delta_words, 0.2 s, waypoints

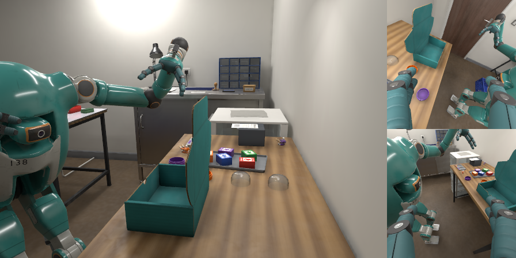R -427 119 554, 40 46 80, 90 -2 -43, 126, tips 0 -75 146, 12 74 147, -12 74 147. L -109 76 949, -23 55 -80, -94 -34 3, 126, tips 0 75 145, 12 -74 147, -12 -74 147. Base. Camera 363, 0 24 97, 100 2 0

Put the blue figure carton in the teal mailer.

R away 1 tipaway 0 L away 1 B510505525
